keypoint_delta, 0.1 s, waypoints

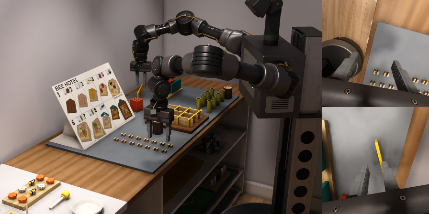R -105 837 2492, 0 100 0, -99 0 15, 26. L -5 797 1712, 0 100 0, -89 0 45, 68. Base. Camera 1681, 0 36 93, 100 0 0

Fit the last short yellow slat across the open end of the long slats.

R491502519499500501499500499 L500500499497500502505500498 B500500500
